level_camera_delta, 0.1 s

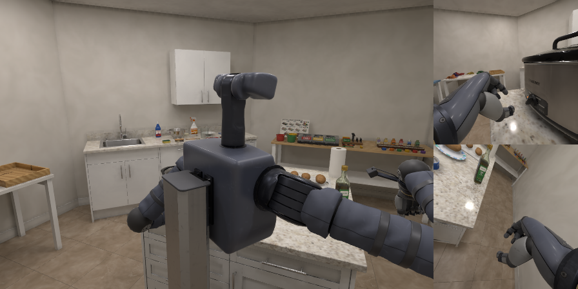R 601 426 749, 0 100 -1, 67 0 75, 22, tips 15 21 124, 15 73 126, 7 43 74, -10 40 66, -21 39 59. L -251 630 1318, -17 59 79, 77 59 -27, 17, tips 15 -24 125, 15 -69 126, 7 -43 74, -10 -41 66, -22 -39 60. Base. Camera 715, 0 22 97, 100 0 0

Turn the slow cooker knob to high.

done
